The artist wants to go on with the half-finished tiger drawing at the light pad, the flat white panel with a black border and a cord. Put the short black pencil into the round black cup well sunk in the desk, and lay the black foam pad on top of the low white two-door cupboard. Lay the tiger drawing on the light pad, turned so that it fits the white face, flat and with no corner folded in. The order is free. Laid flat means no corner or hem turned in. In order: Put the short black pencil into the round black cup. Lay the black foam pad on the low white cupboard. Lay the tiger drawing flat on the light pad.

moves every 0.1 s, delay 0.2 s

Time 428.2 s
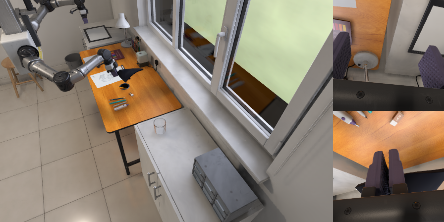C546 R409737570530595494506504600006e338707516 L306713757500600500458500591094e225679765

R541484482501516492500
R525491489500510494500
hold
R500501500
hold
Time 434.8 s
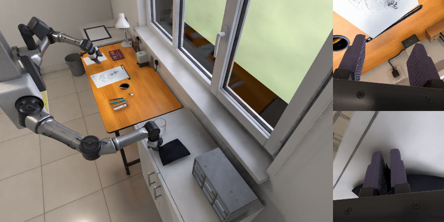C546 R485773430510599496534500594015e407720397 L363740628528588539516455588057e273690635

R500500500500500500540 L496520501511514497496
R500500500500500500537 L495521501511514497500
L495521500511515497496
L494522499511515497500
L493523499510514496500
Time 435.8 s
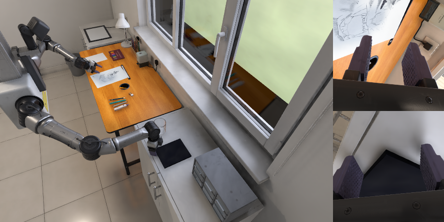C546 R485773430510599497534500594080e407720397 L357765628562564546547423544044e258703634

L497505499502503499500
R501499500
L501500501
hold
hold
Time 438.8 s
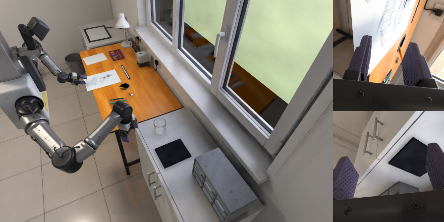C546 R452729425509600496535500594094e392704371 L325780611582542540538409517044e237707628

L515521505503500493500e525523506
L520508509501500498500
L513501507
hold
L500500500
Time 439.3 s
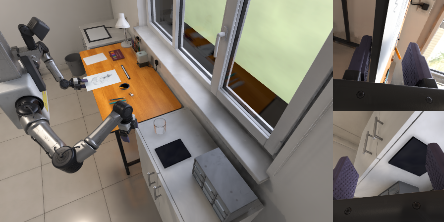C546 R452728425509599496535500594094e392704371 L329788612588526541523403511044e246716630

L500501499500500500460
L500500500500500500460
L500500500500500500460
hold
L500500500500500500460
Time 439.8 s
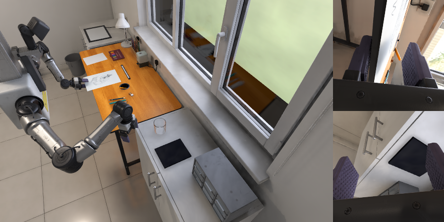C546 R452728425509599496535500594094e392704371 L330788613587526541524403511044e247716630

hold
hold
hold
hold
hold
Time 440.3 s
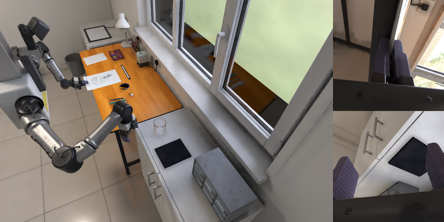C546 R452728425509599496535500594094e392704371 L330788613587526541524403511002e247716630

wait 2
L506480504497499507500
L512459507494499513500
L513454508493500514500
L513459507493500512500
L514462506493500512500
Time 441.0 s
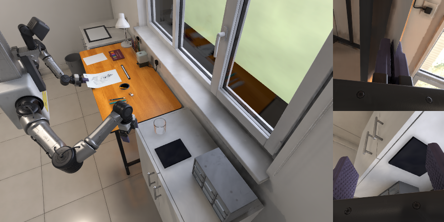C546 R452728425509599496535500594094e392704371 L332779614584536541533407515001e241709629

L514464507494500512500
L514466509494500512500
L515466509493499513500
L515464509493498514500
L514462509492497514500
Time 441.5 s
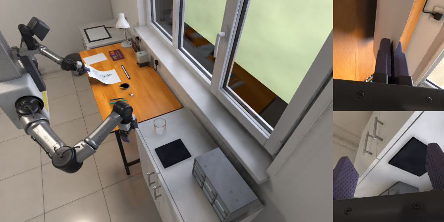C546 R452729425509599496535500594094e392704371 L340758618573559535553419526001e234702626

L513461509491494514500
L512461507490491514500
L510464506490489513500
L508468505491487511500
Re501500500 L505471504492485510500e531492508
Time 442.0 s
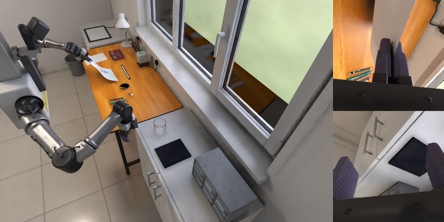C546 R452729425509599496535500594094e392704371 L347736623551580530569441542001e244701631

L504475503493484509500e528491506
L503479501493484507500e526492504
L502484499493483506500
L501487498494483505500
L500490497494483503500
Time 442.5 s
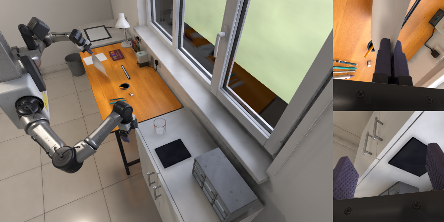C546 R452729425509599496535500594094e392705371 L350721625528592527562461568001e261698634

L500492496494482502500
L499494495495482502500
L499496495495482501500
L499498494495481501500
L498498494495482501500
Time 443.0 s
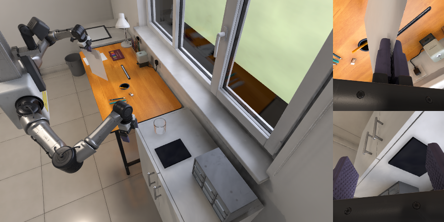C546 R452729425509599496535500594094e392704371 L350715623514596524537473589001e269695635

L498498494496482501500
L499498494496482501500
L499497493495482500500e504496500
L498497494495481500500e502496500
L498498494495482501500e503498500
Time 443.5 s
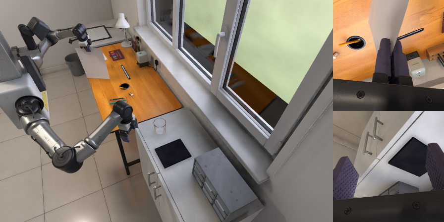C546 R452729425509599496535500594094e392704371 L349714620505598518505481598001e273695635

L499498493495482501500e504499500
L499497493495482501500
L499498494496482501500
L499499495497485501500
L499499497498492500500
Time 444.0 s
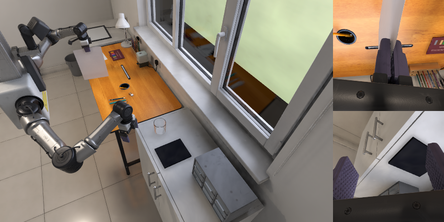C546 R452728425509599496535500594094e392704371 L349712616499600510470490595001e275693635

hold
hold
hold
hold
hold
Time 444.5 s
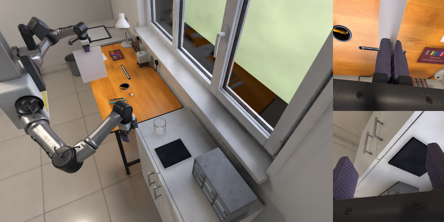C546 R452729425509599496535500594094e392704371 L348712615497600506457493590001e276693635

hold
hold
hold
hold
hold
